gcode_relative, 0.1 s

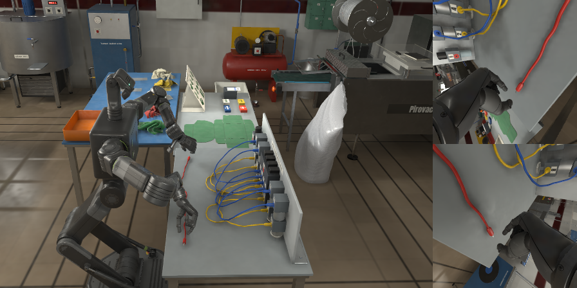R 318 -329 61, -24 -69 -68, 95 -3 -30, 13, tips 15 27 124, 15 66 125, 7 44 74, -10 40 66, -22 39 60. L 323 369 62, -9 68 -73, -93 20 30, 12, tips 15 -28 124, 15 -66 125, 6 -44 74, -10 -40 66, -21 -39 60. Base. Camera 369 -1594 1181, 5 88 -48, 100 -5 3

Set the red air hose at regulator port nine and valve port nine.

T1 G91 G1 X0.1 Y-0.2 Z-0.4 A0.0 B0.0 C0.0 S12.6
T2 G91 G1 X0.1 Y0.4 Z-0.7 A0.0 B-0.3 C0.0 S12.1
